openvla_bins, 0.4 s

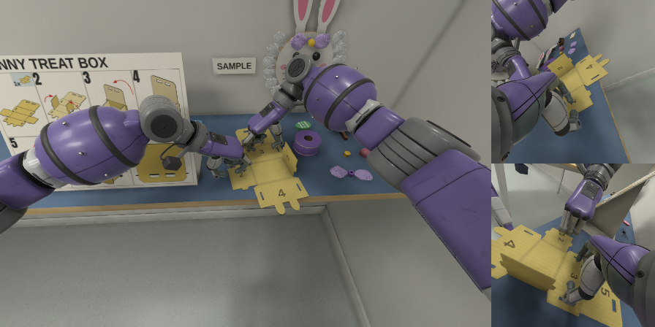R 53 -38 543, 6 75 66, -97 21 -15, 29, tips 16 16 107, 16 78 107, 6 43 74, -10 40 66. L -37 29 483, 5 65 76, -95 26 -16, 8, tips 17 -31 106, 18 -64 108, 6 -43 74, -10 -40 66. Base. Head 1 49. Camera 398, 0 -66 -75

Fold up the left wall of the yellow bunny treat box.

128 136 138 128 128 128 79 128 128 128 128 128 128 128 128 128 128 128 128 128 136 137 128 128 128 20 128 128 128 128 128 128 128 128 128 128 128 128 128 128 128 128 128
